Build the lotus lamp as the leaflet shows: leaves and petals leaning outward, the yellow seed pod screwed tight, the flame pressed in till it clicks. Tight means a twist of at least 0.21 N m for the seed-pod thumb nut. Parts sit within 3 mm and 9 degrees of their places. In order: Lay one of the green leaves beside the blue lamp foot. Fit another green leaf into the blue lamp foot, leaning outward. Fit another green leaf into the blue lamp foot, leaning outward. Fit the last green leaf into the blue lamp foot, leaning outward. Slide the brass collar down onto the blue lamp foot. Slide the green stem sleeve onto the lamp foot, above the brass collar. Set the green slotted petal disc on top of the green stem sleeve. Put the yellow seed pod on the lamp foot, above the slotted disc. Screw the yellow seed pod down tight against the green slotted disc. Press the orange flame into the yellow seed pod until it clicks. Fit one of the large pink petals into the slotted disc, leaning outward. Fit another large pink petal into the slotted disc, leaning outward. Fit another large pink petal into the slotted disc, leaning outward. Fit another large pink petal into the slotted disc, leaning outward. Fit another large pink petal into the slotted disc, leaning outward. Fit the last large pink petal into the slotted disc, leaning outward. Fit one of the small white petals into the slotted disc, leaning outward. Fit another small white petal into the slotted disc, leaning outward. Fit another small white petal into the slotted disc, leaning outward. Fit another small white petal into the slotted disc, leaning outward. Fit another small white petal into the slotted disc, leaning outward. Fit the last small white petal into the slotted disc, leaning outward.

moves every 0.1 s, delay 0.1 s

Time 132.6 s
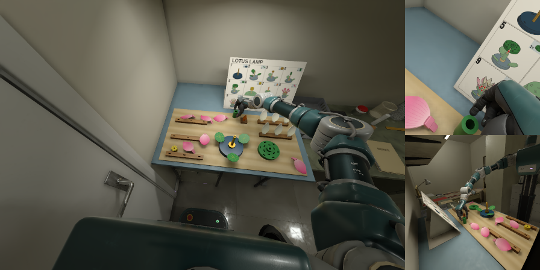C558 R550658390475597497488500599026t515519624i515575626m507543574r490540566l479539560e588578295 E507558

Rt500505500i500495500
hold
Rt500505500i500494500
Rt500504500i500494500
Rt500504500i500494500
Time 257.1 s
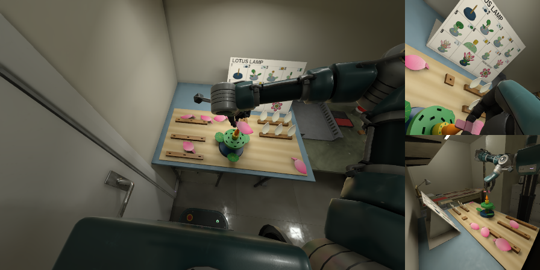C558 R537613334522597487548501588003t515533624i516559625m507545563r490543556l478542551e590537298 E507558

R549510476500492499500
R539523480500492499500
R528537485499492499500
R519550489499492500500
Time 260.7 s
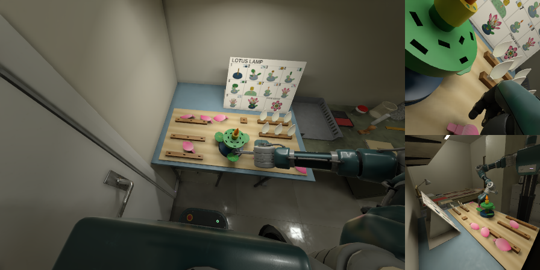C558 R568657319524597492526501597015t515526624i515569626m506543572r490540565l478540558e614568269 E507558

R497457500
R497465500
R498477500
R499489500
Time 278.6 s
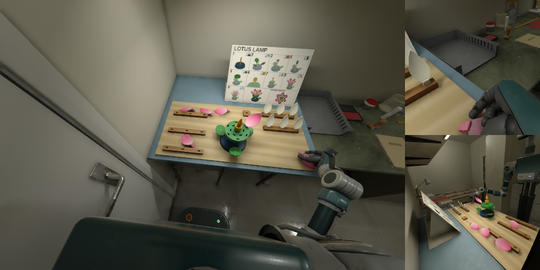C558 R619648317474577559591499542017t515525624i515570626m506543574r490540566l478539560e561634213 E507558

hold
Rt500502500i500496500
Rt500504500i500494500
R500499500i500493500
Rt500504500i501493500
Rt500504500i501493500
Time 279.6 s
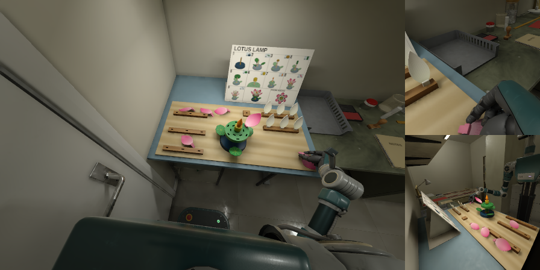C558 R619648317474577559591499542007t515529625i516558626m506543574r490540566l478539560e561634214 E507558

Rt501511497
Rt501508498i501494498m500500497r500500497l501500497
Rt500506498i500493498m500500497r500500497l501500498
Rm500500497l500500498
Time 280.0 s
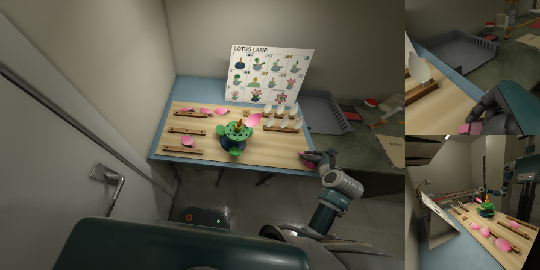C558 R619648317474577559591499542005t515531624i517558625m506544570r490540562l479539556e561634214 E507558

Rm500500497r500500497l500500498
hold
Rt501507499m500500497r500501498l500501498
hold
Re503499497
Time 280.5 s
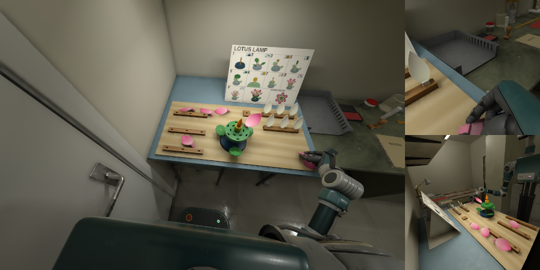C558 R619648317474577559591499542005t515530624i516558626m506544567r491540559l479539554e561634214 E507558

R499499500500501499500t501507498m500501498r499501499l500501499e518491484
Re536481471
R500499499e544473468
Rr500501499e545468472
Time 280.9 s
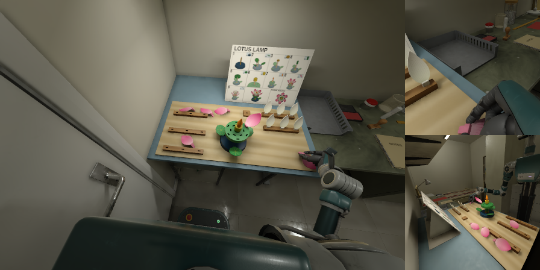C558 R619647317475577559591498541006t515531624i516558626m506545564r490541558l479541552e568630207 E507558

Re545465477
R499499500e544464482
Re542462487
Re539460492
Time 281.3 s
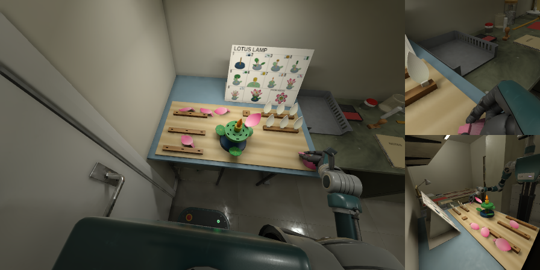C558 R619648317475577559591499541006t515531624i516558626m506545564r490542557l478541552e587616198 E507558

R499499500e536460497
R499499500e534460501
Re532461504
R499498500501500500500e529461507
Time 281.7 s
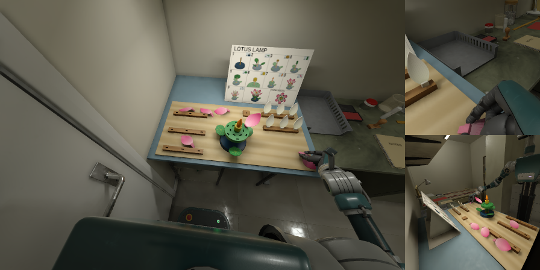C558 R619648317475577559591499541006t515531624i516558626m506545564r490542557l478541552e602600196 E507558

Re526462511
R499499501e524463514
Re522464517
R499499500e519465518
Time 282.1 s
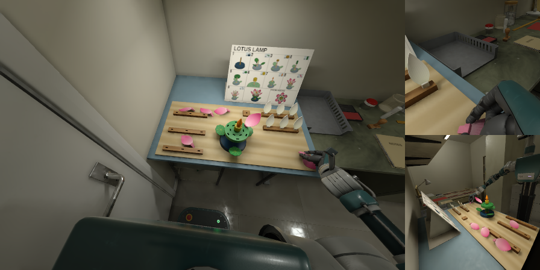C558 R619647317474576559591499541006t515531624i516558626m506545564r490542557l478541552e613584200 E507558

R499499500500500499500e517465520
R499499500e515466522
R499499500500500500500e511473519
Re505487510
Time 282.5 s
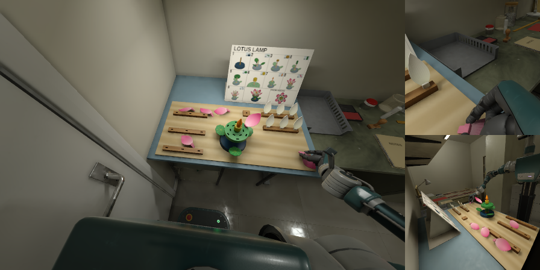C558 R619648317475577559591498541006t515531624i516558626m506545564r490542557l478541552e620569209 E507558

hold
hold
hold
Re495513489
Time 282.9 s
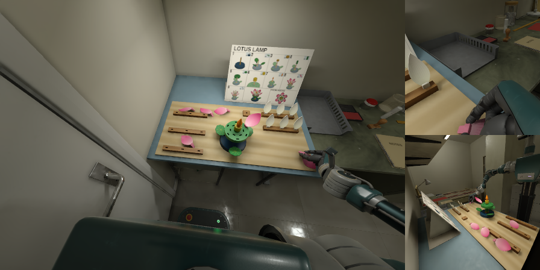C558 R619648317475577559591499541006t515531624i516558626m506545564r490542557l478541552e622566211 E507558

Re489527480
Re486532478
Re484533480
R499500499e482533482
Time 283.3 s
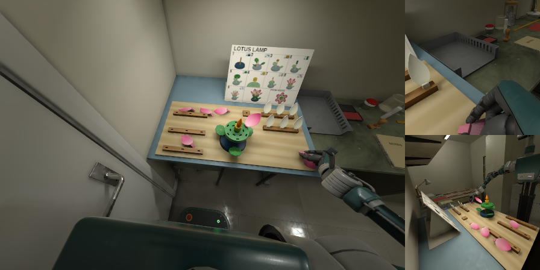C558 R619647317475577559591499541006t515531624i516558626m506545564r490542557l478541552e618574205 E507558

R499500499e480534484
Re478534486
R499500499e477535489
Re475535492
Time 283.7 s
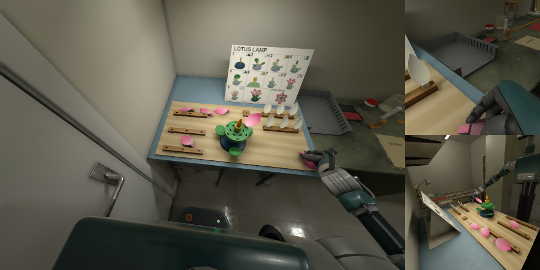C558 R619648317475576559591499541006t515531624i516558626m506545564r490542557l478541552e610589198 E507558

Re473535495
R499499500500500500500e470535498
R498500499e470533501
R498496499e482520501
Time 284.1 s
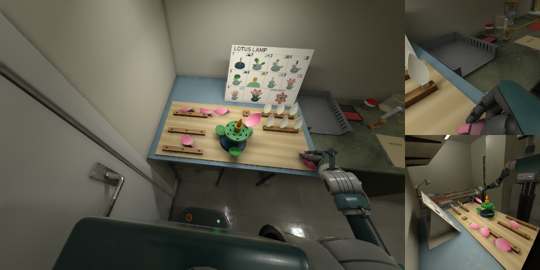C558 R619647317475576559591499541006t515531624i516558626m506545564r490542557l478541552e598604196 E507558

R497490500499499500500e497504501
R492482502497498499500e508494503
R483476504494497497500e514489506
R469474508490494495500e521487514
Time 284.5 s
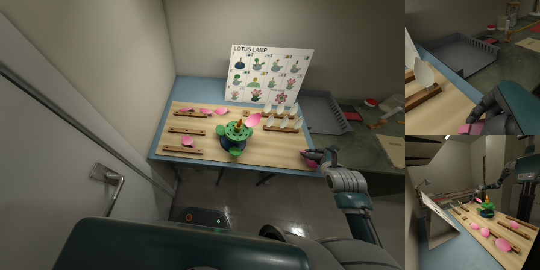C558 R617642317474578556590499543006t515531624i516558626m506545564r490542557l478541552e594609196 E507558

R457473511485491493500t501509498i501492497r500501499l500501499e527485526
R448475513482490491500t502511497i502490496m500500499e532483539
R444476513482489490500t502512497i502489496e531482552
R447478512483489490500t502514496i502487495e522490559
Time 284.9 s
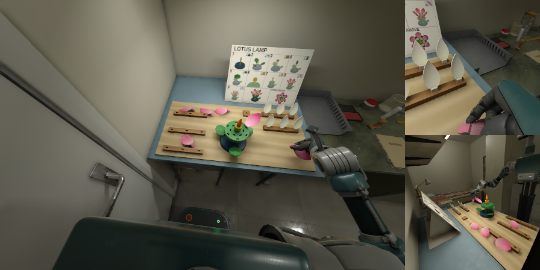C558 R598632321478591535584499554005t515531624i516557625m506545564r490543556l478542551e605603207 E507558

R450480510484490490500t501515495i502486495e506504563
R450481510484490490500t502516495i503485494e494512568
R449480511484489489500
R453481510486490490500
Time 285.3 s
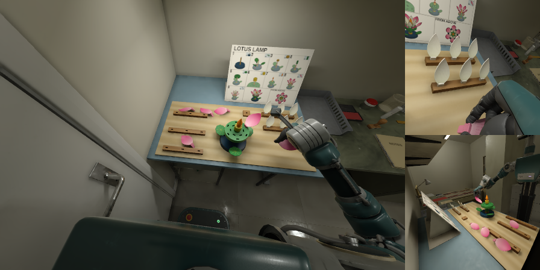C558 R577624324490599510575501566004t516532624i517558625m506545563r490543556l478542551e608604234 E507558

R462485508490492492500e486499554
R470488506493493494500e504475543
R475490505494495495500e517452540
R478491504494496495500e516443540
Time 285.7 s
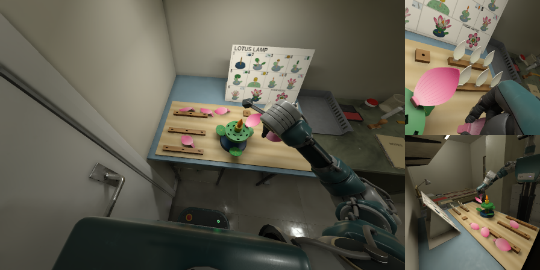C558 R563618326502600496567502574004t516532624i517557625m506545563r490543556l478542551e604602258 E507558

R476491504494495494500e507444541
R472492505493494494500e497446543
R470493506493494493500e487449544
R474498505494495493500e484461536
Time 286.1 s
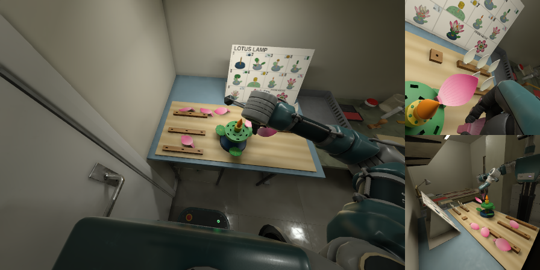C558 R553615328513598487562503579004t516532624i517557625m506545563r490543556l478542551e606579277 E507558

R481505503495496495500e485477524
R489510500497498498500e491489512
R495510499t502510497i500490496e497496504
R498507499500500500500t501506498i499494498e501499500
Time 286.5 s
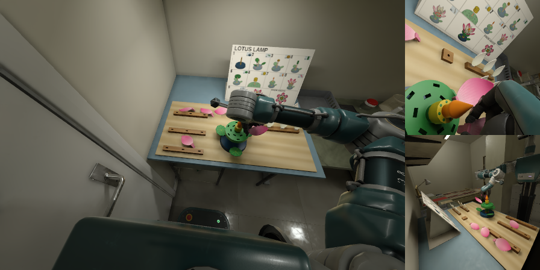C558 R547617329520596481558503581004t516532624i517557625m506545563r490543556l478542551e600567288 E507558

R499503499i500494498e501500499
Re501499499
hold
hold
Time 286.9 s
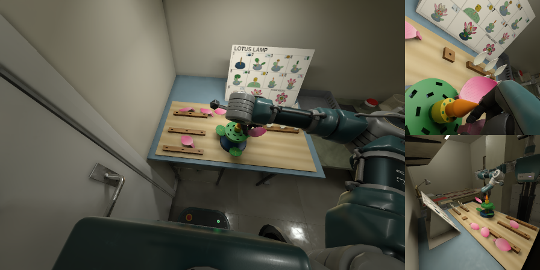C558 R547619329520596481558504581005t516531624i516558625m506545563r490543556l478542551e600567289 E507558

R499500500500500499500
R498502501500500498500e497495504
R498503502500500498500e496493505
R499503501e499494502
R499504499500500499500e500496501
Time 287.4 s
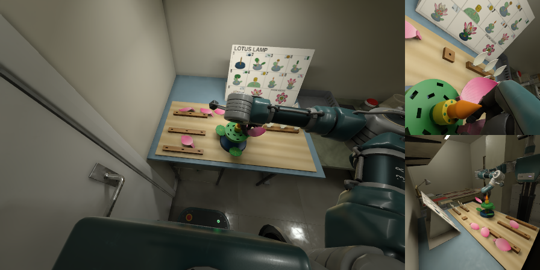C558 R547620330522596481558502581005t516531624i516558625m506545563r490543556l478542551e599565290 E507558

R499504499e500496501
R499503499e500495501
R499501499
hold
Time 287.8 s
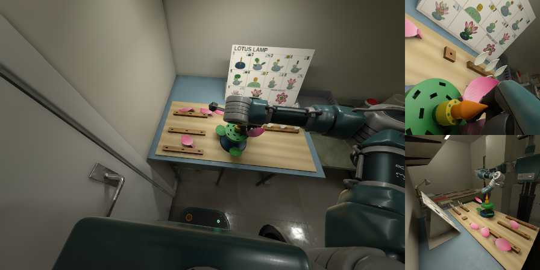C558 R547621330523596481558502581005t516531624i516558625m506545563r490543556l478542551e599563291 E507558

hold
R499502499t500505499i501494498m500500501l500499501
R499504499t500504499i501495499r500500501e501496500
R499506499t499503499i500496499m500499502r500499502l501499502e500494501
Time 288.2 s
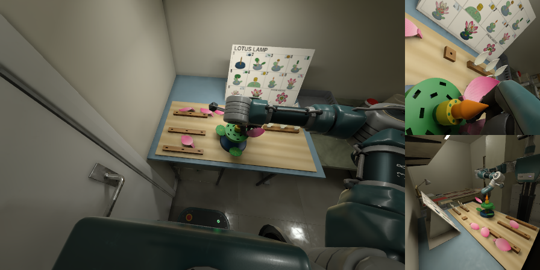C558 R547622330523596481558502581005t516531624i516558625m506545563r490543556l478542551e599563291 E507558

R499506499m500499503r500499503l501499502e498494502
R499505499t500503500
Rm500500502l500500501
hold
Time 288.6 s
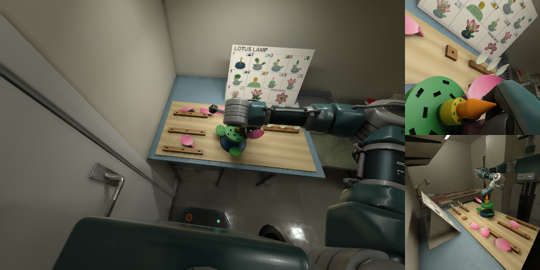C558 R547624330523596481559502581006t515530624i516558625m507544566r490542559l479540554e598561292 E507558

hold
Rt500503499i500498499m500500501r500500501
R498501499t500501500i500499500m500500501r500500501
Rt500499500i500501500m500500499r500500499e500494501
Rt500499500i500501500m500500499r500500499
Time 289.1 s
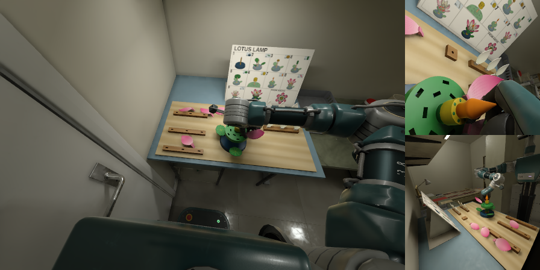C558 R547624330523596481559502581006t515530624i516558625m507544568r490542560l478540554e598561292 E507558

Rt500498500i500503500
Rt500498500i499504500
Rt500494500i499509500m500500501r500500501l500500501
Rt500492500i499513501m500499503r500500502l500500502
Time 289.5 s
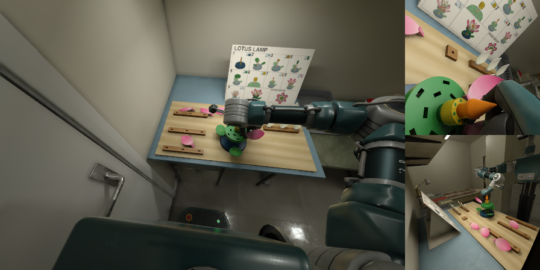C558 R547624330523596481559502581009t515528624i516559625m507544567r490542559l478541554e598559292 E507558

Rt500492500i499513501m500500505l500500503
Rt500496500i499510501m500500505r500500502l500500502
Rt500502500i499508500m500500502r500500502l500500502
Rt500504500i500506500m499500502
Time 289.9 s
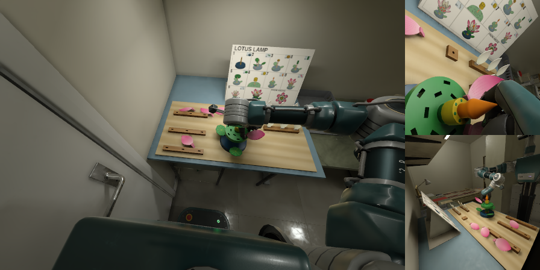C558 R547624330523596481559502581022t515520624i515570625m507544572r490542562l478540557e598559292 E507558

R500499499t500504500r500500502e501493500
R499493500m500500502l501500501e500489501
R496484501i499503501m500500501r500500502e498482503
R492468503r500499501l500499501
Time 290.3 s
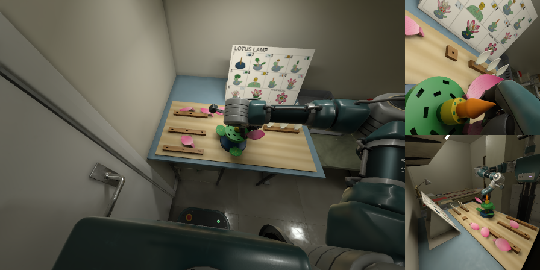C558 R547623330523596481558502581019t515524624i515573625m506543574r490542564l478540558e598557293 E507558

R488455506500500501500i500496500l500499501e490448505
R483450513i500495500r500499501e481436507
R479451522500500501500i500495500e478445506
R473464533500500503500e474471511
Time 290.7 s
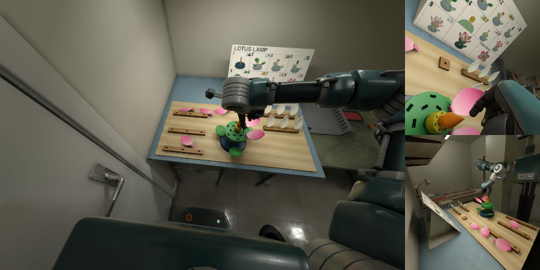C558 R542606333522596482559502581019t515524624i515572626m506543574r490541565l478539559e593538295 E507558

R469477543501500503500e470489517
R465489549501499503500e464500522
R462496552501499503500e459506524
R461500552501500504500e456510523
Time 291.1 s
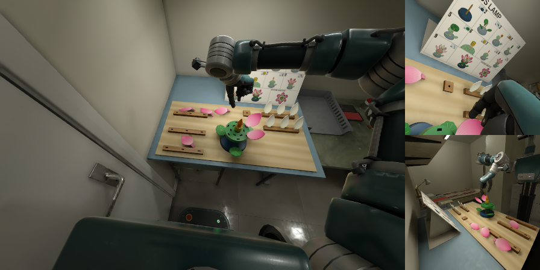C558 R530595351518597482558504581017t515524624i515570626m506543574r490540566l478539559e579530302 E507558

R462503551501500504500e455516521
R467511545502499503500e459523518
R472523538502499503500e463526514
R479538529502500504500e470530511
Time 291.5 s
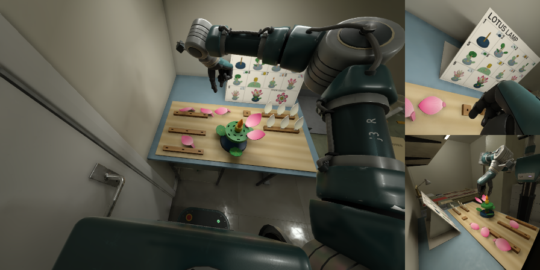C558 R514597372513598482557507582017t515524624i515570626m506543574r490540566l478539559e561536311 E507558

R486551521502500504500e478534508
R491558513e483537505
R494558509501499502500
R495552505501499502500
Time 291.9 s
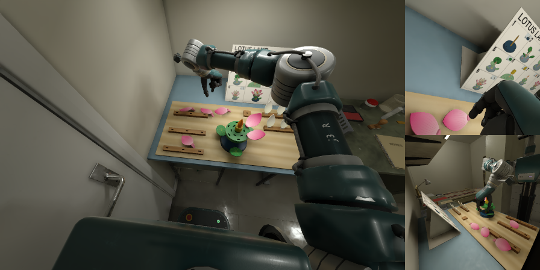C558 R507616382508598483557509582017t515524624i515570626m506543574r490540566l478539559e550549314 E507558

R498544502
R499531499e491517500
R500518498
R500507499
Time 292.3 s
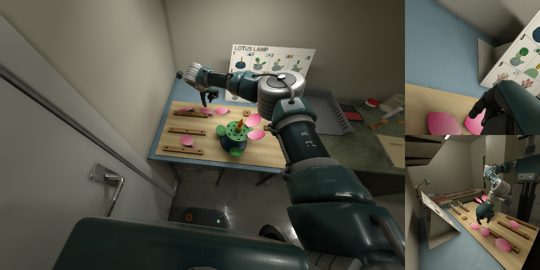C558 R506635384506598484556510582017t515524624i515570626m506543574r490540566l478539559e546560314 E507558

hold
R499500499
hold
R499500498
R503503495
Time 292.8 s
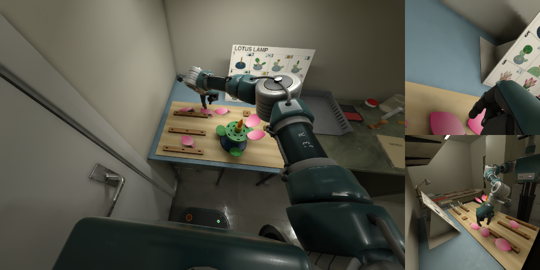C558 R506637384506599484556510582017t515524624i515570626m506543574r490540566l478539559e545561314 E507558

R508507492501501499500
R512513489
R512518487501501499500
R509519490
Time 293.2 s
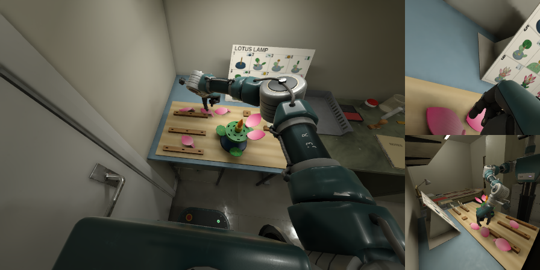C558 R509640382507599485557508582017t515524624i515570626m506543574r490540566l478539559e549562314 E507558

R504517493501500499500
R501511497
R500507498
hold
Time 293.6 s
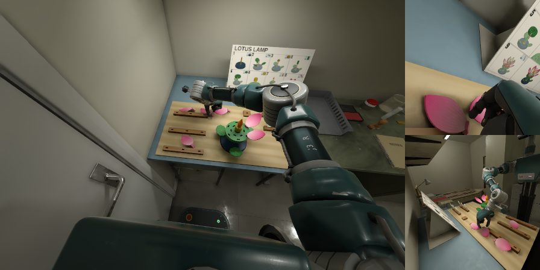C558 R512647379508599486557507582017t515524624i515570626m506543574r490540566l478539559e552566313 E507558

hold
hold
hold
Rt500503500i500495500
Rt500505500i500493500
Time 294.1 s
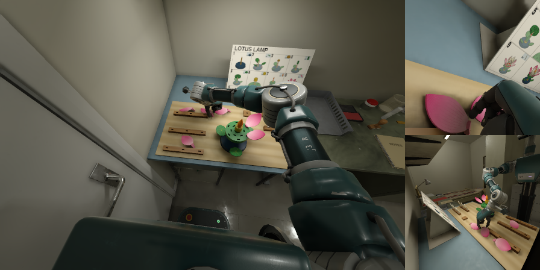C558 R512648379508599486557507582017t515524624i515570626m506543574r490540566l478539559e552566313 E507558

R499499498t500505500i500492500
Rt500505500i501492499
Rt500504500i501492500
Rt500504500i501493500
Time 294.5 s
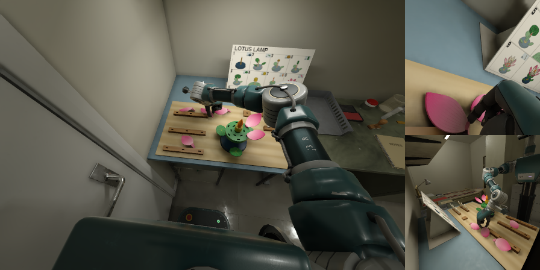C558 R512648379508599486557507582007t515530625i516560626m506543574r490540566l478539559e552566313 E507558

Rt500504499i500496498
Rt501510496i502490495m500500498r500500498l501500498
Rt502517494i503485493m500500497r500500497
Rt502517494i503485494m500500497l501500497
